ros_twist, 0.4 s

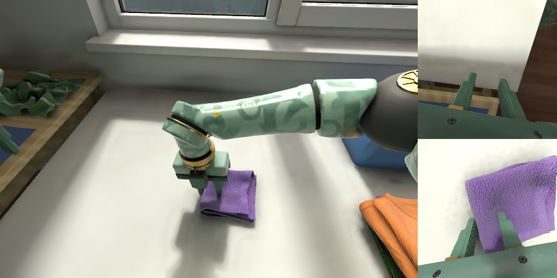R 481 31 19, -2 -18 -98, -9 -98 18, 33. L 390 355 216, -1 0 -100, -100 7 1, 36. Base. Head 6 46. Camera 227 8 461, 69 7 -72, 10 -99 0

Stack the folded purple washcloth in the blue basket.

right_twist: {linear: {x: -0.001, y: -0.012, z: 0.002}, angular: {x: 0.00, y: 0.00, z: 0.00}}
right_gripper: {position: 0.023}
left_twist: {linear: {x: 0.000, y: 0.000, z: 0.000}, angular: {x: 0.00, y: 0.00, z: 0.00}}
left_gripper: {position: 0.036}
cmd_vel: {linear: {x: 0.000, y: 0.000}, angular: {z: 0.000}}
head: {pan: 0.00, tilt: 0.00}
